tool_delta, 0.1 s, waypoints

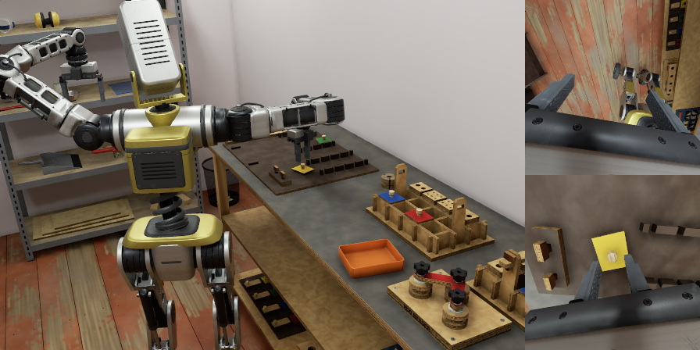R 109 793 1929, 0 100 0, 76 0 66, 36. L -635 493 1820, 0 100 0, 100 0 1, 110. Base. Camera 1713, -2 41 91, 100 6 0

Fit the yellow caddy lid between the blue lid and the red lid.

R500500504500500500500 L501501500 B500500500
